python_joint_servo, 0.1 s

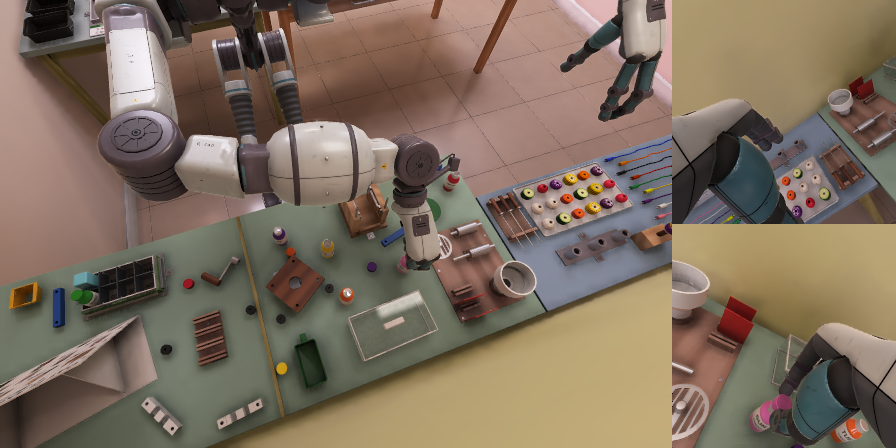R joints 125 2 -96 85 53 -84 92, 781 250 95, 0 0 -100, 100 -9 0, 8, tips 22 39 153, 23 79 155, 9 56 79. L joints 100 99 -46 102 95 -70 6, 599 660 325, 0 0 -100, -100 0 0, 119, tips 22 14 152, 30 -130 154, 6 -130 154. Torso joints 291. Base. Camera 957 14 767, -41 12 -91, 27 96 0
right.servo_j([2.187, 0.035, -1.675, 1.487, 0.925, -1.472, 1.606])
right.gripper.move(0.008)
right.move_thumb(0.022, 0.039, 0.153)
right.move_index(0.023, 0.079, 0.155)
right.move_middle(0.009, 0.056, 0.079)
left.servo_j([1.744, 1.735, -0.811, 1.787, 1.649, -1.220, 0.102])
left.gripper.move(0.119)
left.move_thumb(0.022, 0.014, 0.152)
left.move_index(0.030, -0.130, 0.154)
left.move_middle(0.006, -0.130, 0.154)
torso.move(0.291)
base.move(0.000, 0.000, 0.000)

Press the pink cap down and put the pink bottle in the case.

right.servo_j([2.174, 0.038, -1.676, 1.484, 0.918, -1.463, 1.607])
right.gripper.move(0.000)
right.move_thumb(0.023, 0.052, 0.150)
right.move_index(0.025, 0.067, 0.152)
